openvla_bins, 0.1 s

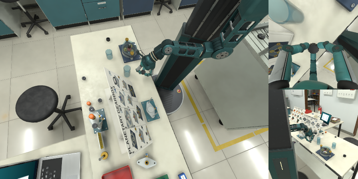R 62 -120 824, -20 37 91, 93 -23 30, 27, tips 0 -21 151, 19 11 151, -18 10 151. Base. Camera 787, 6 -37 -93

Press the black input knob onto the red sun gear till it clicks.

130 112 129 128 126 142 21 128 128 128 128 128 128 128 128 128 128 128 128
